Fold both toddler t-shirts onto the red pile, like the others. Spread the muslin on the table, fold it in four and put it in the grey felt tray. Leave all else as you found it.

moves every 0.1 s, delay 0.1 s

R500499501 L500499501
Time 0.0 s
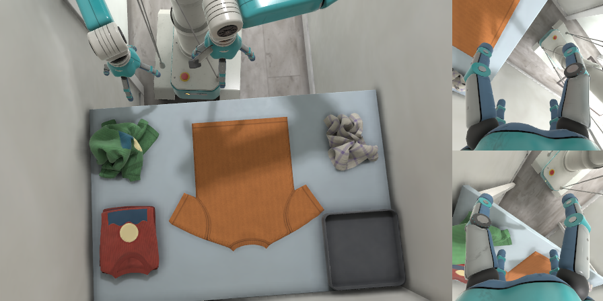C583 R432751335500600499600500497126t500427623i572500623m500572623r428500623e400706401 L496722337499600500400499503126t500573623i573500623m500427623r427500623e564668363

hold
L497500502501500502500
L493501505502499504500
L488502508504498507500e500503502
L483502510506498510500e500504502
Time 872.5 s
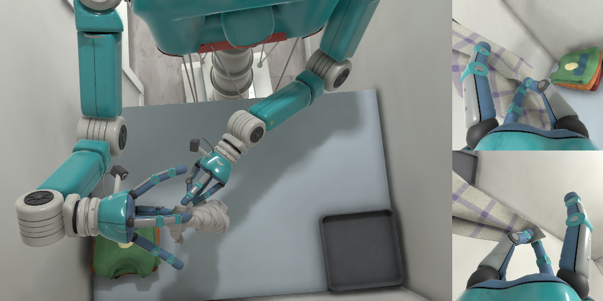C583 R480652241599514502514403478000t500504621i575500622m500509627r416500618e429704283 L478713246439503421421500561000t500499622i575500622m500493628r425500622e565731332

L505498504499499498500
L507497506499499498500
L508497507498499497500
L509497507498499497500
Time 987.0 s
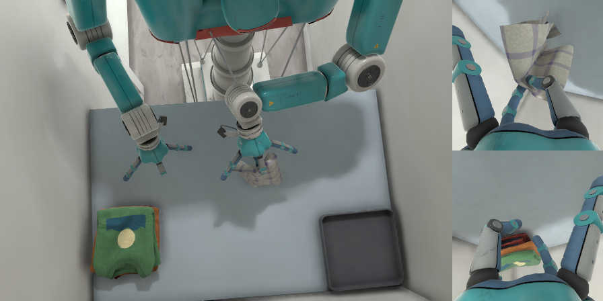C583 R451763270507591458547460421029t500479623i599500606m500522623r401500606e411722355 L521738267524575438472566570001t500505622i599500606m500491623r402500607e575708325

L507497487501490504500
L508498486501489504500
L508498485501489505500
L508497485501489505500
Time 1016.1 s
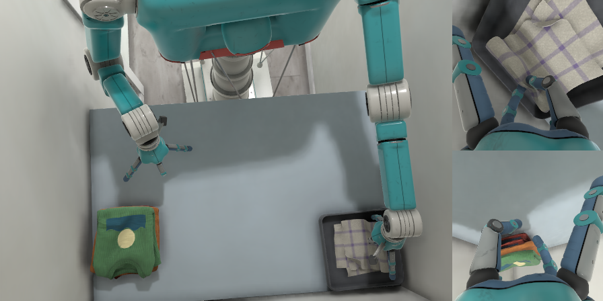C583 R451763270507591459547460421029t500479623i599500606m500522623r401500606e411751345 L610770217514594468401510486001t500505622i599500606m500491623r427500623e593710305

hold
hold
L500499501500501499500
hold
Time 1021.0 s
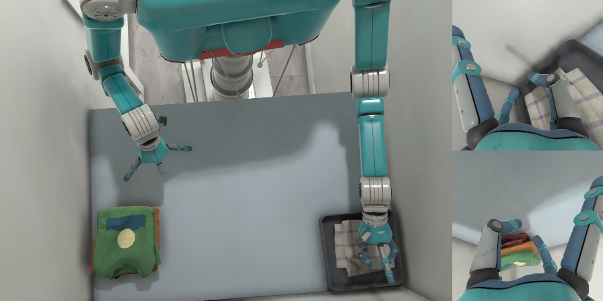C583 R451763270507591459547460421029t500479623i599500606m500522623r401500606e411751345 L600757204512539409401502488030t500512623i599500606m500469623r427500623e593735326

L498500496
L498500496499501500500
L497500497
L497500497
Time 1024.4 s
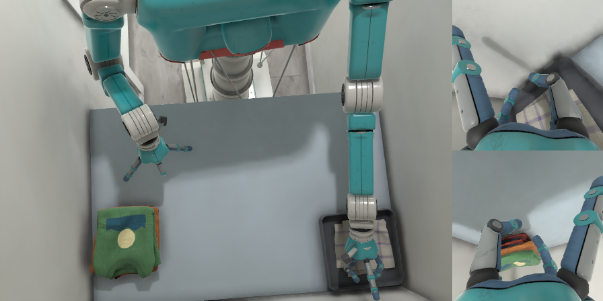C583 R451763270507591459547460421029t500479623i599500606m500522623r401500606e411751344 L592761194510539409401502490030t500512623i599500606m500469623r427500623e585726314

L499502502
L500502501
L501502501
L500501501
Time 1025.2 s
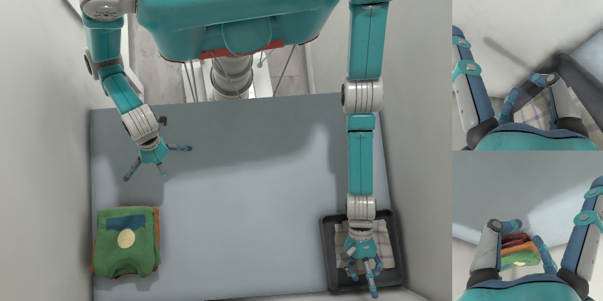C583 R451763271507591458547460421029t500479623i599500606m500522623r401500606e411751345 L592763194510539409401502490030t500512623i599500606m500469623r430500624e584726314

hold
L500499501
hold
L500499500
hold
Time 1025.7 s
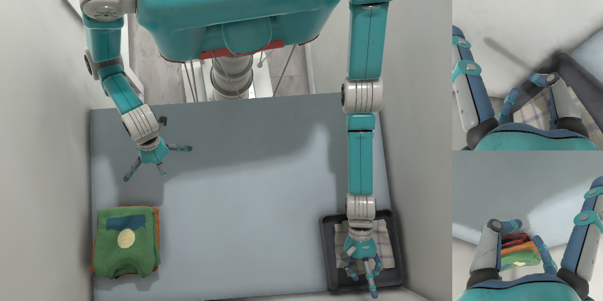C583 R451763271507591458547460421029t500479623i599500606m500522623r401500606e411751345 L592763194510539409401502490030t500512623i599500606m500469623r430500624e584726314

hold
hold
L501495500
L501490500
L501485501
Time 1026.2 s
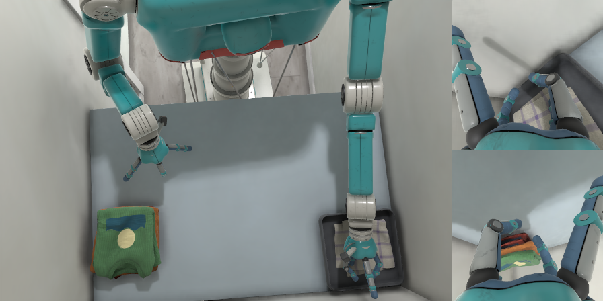C583 R451764270507591459547460421029t500479623i599500606m500522623r401500606e411751345 L592762194510539409401502490030t500512623i599500606m500469623r429500624e585726314

L500481501
L499479503501500501500
L499477506
L498477512501500500500
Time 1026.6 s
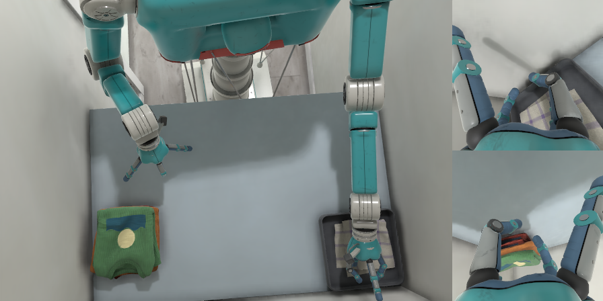C583 R451763270507591459547460421029t500479623i599500606m500522623r401500606e411751344 L592755195510540409401501490030t500512623i599500606m500469623r428500623e587728316

L497479517502500500500
L496483520502500500500
L496486521502500500500
L496489521503500500500e506510514
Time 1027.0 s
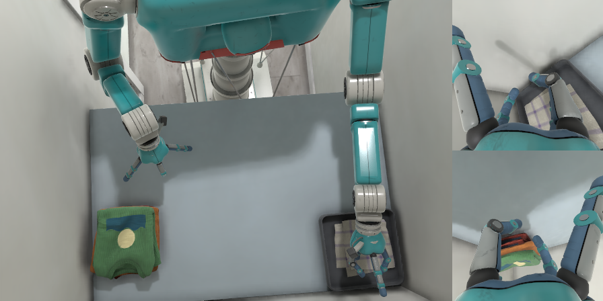C583 R451763270507591459547460421029t500479623i599500606m500522623r401500606e411751344 L591747202510543410401501490030t500512623i599500606m500469623r428500623e588734323

L496490521504500500500
L495492521504500501500
L495494519504500501500
L497496515503500500500
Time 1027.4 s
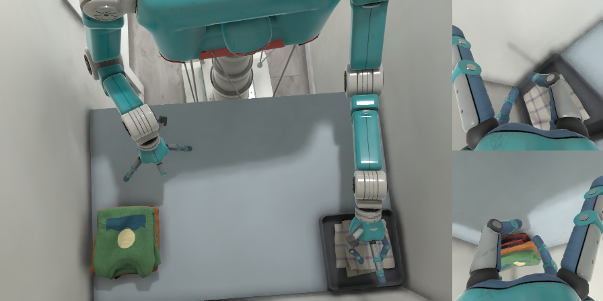C583 R451763270507591458547460421029t500479623i599500606m500522623r401500606e411751345 L589744210510547412401501490030t500512623i599500606m500469623r428500623e590737327

L498497511502500500500
hold
hold
hold
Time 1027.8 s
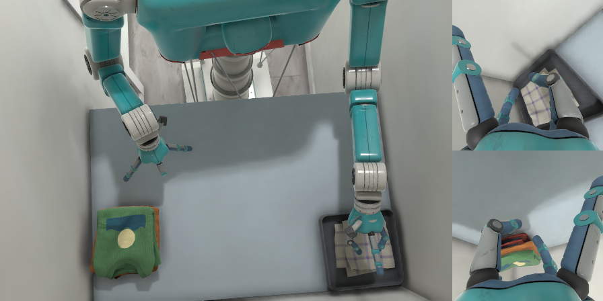C583 R451763270507591459547460421029t500479623i599500606m500522623r401500606e411751345 L588743215509550414401501490030t500512623i599500606m500469623r428500623e590739330

hold
hold
L500499501
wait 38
R502499501t500496500i498500502m500504500r502500502 L497496505501501500500t500510500i498500502m500506500r476500485
R505499501499499499500t500487500m500512500 L494493510501502499500t500522500m500497500
R509498501499498499500t500479500m500520500r502500502 L490490516501502499500t500529500i498500502m500488500
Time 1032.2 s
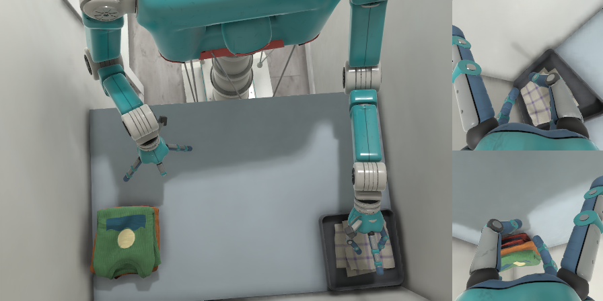C583 R452764271507591458547460421033t500477623i598500607m500523623r402500607e412751345 L587743216509551414400502491032t500516623i598500607m500471623r418500619e590740331

R513498502499497498500t500475500m500526500 L487488522502503499500t500530500m500478500r492500494
R515498502499497498500t500473500m500529500 L484486526503504499500t500529500m500474500r497500497
R516499502498497498500t500479500m500524500 L483486529503504499500t500522499m500478499e503507512
R517498502498497498500m500515499 L482487530503505499500
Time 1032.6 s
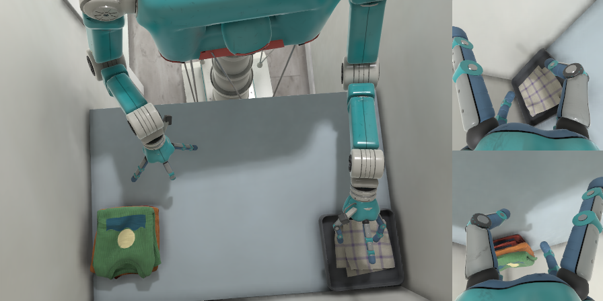C583 R457763271511590457549458424090t500447624i597500608m500551624r403500608e414752344 L582738226505553415400503496090t500552624i597500608m500449624r405500609e590743335

R518498502499497498500 L483489531503505498500
R518498502499497497500 L484491531503505498500t500502500m500497500r500500501
R518499502499497497500 L484493531503504499500
R517499502499497498500 L484494532503504499500r500500501
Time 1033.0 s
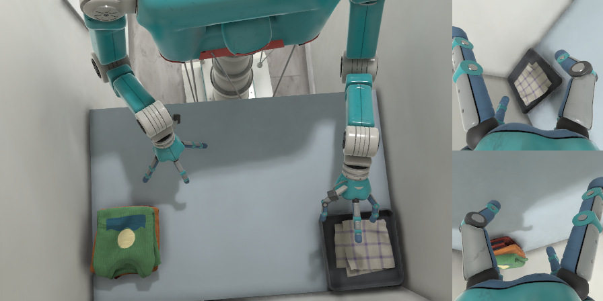C583 R464763271516588456551455427109t500439623i597500608m500561623r403500608e416752344 L575734237501556417400506502109t500561623i597500608m500439623r404500608e590745340

R518498502499496498500 L484494532503505499500e502505512
R518498501499496497500 L484495533504505499500
R518498501499496497500 L485496533504505498500r499500499
R517498502499497498500 L486496531503505498500
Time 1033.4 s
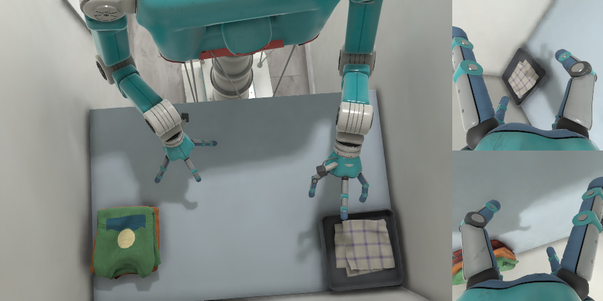C583 R472763272521587456553452430109t500439623i597500608m500562623r403500608e420753343 L568733251497560420401507510110t500562623i597500608m500438623r405500610e590748345

R515499502499498498500 L488497527502504499500
R511499501499498499500 L491498521502503500500
R507499501499498499500 L494499514
R504499501 L497498507501501500500
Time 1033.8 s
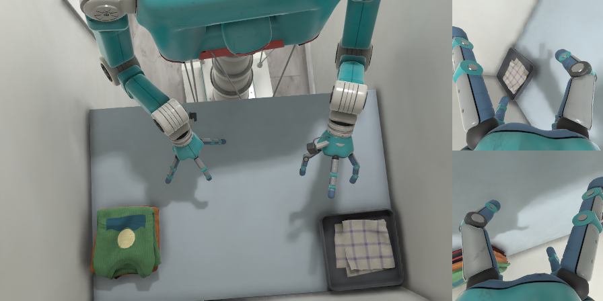C583 R479763272525586455555449433109t500439623i597500608m500562623r403500608e423753342 L562732264493563423402509516110t500562623i597500608m500438623r405500610e588750351

hold
hold
L500499500
hold
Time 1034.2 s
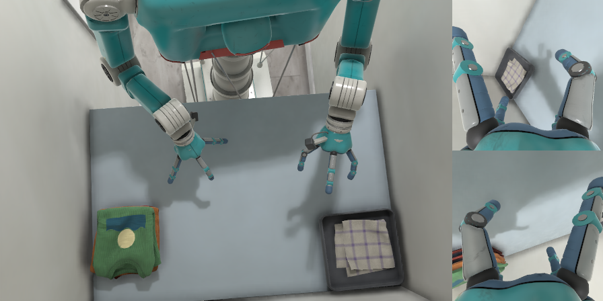C583 R480763273526586455555449434109t500439623i597500608m500562623r403500608e423753342 L562732265492564423402509517110t500562623i597500608m500438623r405500610e588750351

hold
hold
hold
hold
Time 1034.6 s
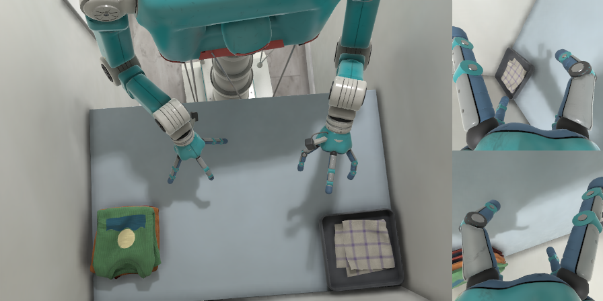C583 R480763273526586455555449434109t500439623i597500608m500562623r403500608e423753342 L562732265492564423402509517110t500562623i597500608m500438623r405500610e588750351

hold
hold
hold
hold
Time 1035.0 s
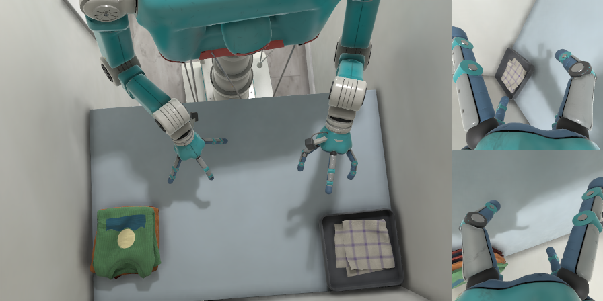C583 R480763273526586455555449434109t500439623i597500608m500562623r403500608e423753342 L562732265492564423402509517110t500562623i597500608m500438623r405500610e588750351

done
